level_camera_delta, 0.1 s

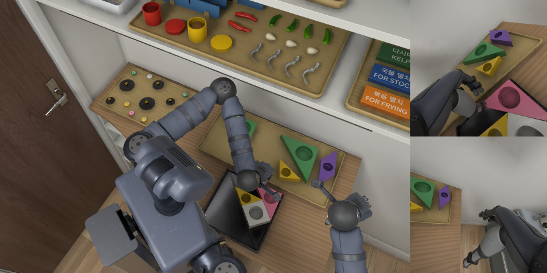R 393 966 297, 0 100 0, 84 0 55, 96, tips 15 -12 123, 21 106 124, 4 106 125, -13 107 122, -28 104 102. L 186 1138 471, 1 100 1, -62 2 -78, 18, tips 15 -30 124, 24 -64 125, 6 -64 125, -10 -41 66, -21 -39 59. Base. Camera 2043, -3 86 51, 100 3 0

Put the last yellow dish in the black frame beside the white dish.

R500500500t500500500 L554501531499512501499t500500500i500500500m500500500r500500500l500500499 B500500500
